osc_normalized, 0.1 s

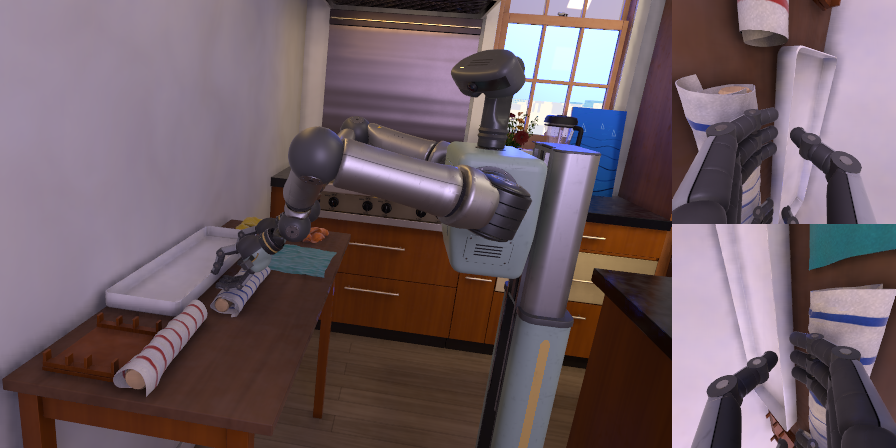R 667 -100 78, 76 -1 -65, -66 0 -76, 13, tips 0 -16 145, 23 15 147, 0 15 147, -23 15 147. L 663 72 80, 76 -2 -64, 64 0 76, 13, tips 0 16 145, 23 -15 146, 0 -15 147, -23 -15 147. Base. Camera 268 1154 545, 11 -96 -27, -99 -13 8

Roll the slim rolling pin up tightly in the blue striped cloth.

[-0.033, -0.001, -0.006, -0.001, 0.024, -0.002, 0.78, 0.000, 0.000, 0.000, 0.000, 0.000, 0.000, 0.000, 0.000, 0.000, 0.000, 0.000, 0.000, -0.033, 0.004, -0.006, 0.003, 0.023, -0.001, 0.78, 0.000, 0.000, 0.000, 0.000, 0.000, 0.000, 0.000, 0.000, 0.000, 0.000, 0.000, 0.000, 0.000, 0.000, 0.000]
